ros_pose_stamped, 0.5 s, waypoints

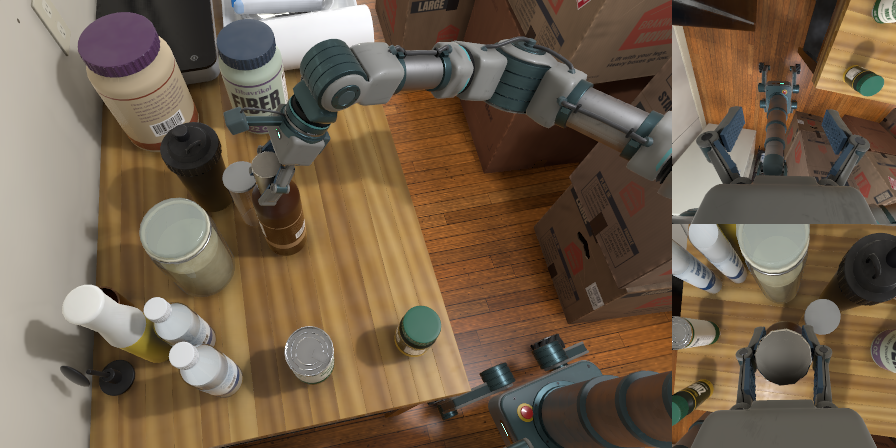R 584 -549 1146, 54 0 -84, -2 -100 -1, 46. L 451 -38 1223, 0 0 -100, 0 -100 0, 96. Base. Camera 604 -164 1750, -15 -41 -90, -93 36 -1
right_pose: {position: {x: 0.5841, y: -0.5487, z: 1.1463}, orientation: {x: -0.959, y: 0.009, z: -0.284, w: 0.001}}
right_gripper: {position: 0.0457}
left_pose: {position: {x: 0.4507, y: -0.0383, z: 1.2228}, orientation: {x: -1.000, y: 0.000, z: 0.001, w: 0.001}}
left_gripper: {position: 0.0960}
base: {forward: 0.0000, left: 0.0000, turn_left: 0.000}

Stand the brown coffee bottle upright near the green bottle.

right_pose: {position: {x: 0.5810, y: -0.5498, z: 1.1705}, orientation: {x: -0.959, y: 0.009, z: -0.284, w: 0.002}}
right_gripper: {position: 0.0359}
left_pose: {position: {x: 0.4512, y: -0.0393, z: 1.2226}, orientation: {x: -1.000, y: 0.000, z: 0.001, w: 0.001}}
